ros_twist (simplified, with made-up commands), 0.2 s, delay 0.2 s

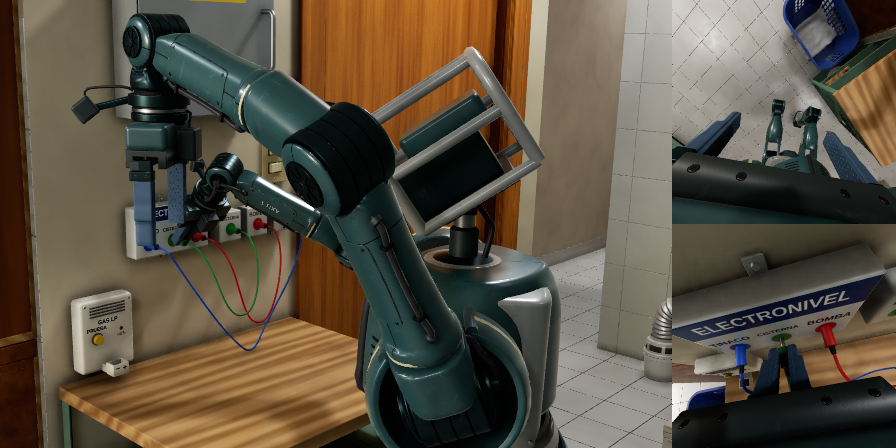R 578 -587 270, 54 -41 -74, -62 -79 -1, 13. L 387 154 468, 0 0 -100, 0 -100 0, 110. Base. Camera 85 1125 690, 10 -97 -21, -99 -10 2

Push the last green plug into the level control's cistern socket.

right_twist: {linear: {x: 0.025, y: -0.019, z: 0.000}, angular: {x: 0.00, y: 0.00, z: 0.00}}
right_gripper: {position: 0.000}
left_twist: {linear: {x: 0.000, y: 0.000, z: 0.000}, angular: {x: 0.00, y: 0.00, z: 0.00}}
left_gripper: {position: 0.110}
cmd_vel: {linear: {x: 0.000, y: 0.000}, angular: {z: 0.00}}
